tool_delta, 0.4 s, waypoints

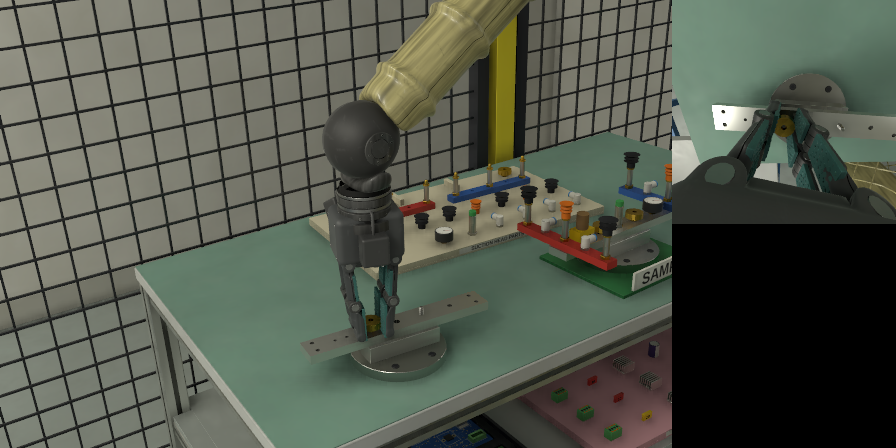R 9 504 841, 0 100 0, 98 0 20, 20. Base. Camera 570, -3 41 91, 100 7 0

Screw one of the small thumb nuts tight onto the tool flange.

R500500500500500501511
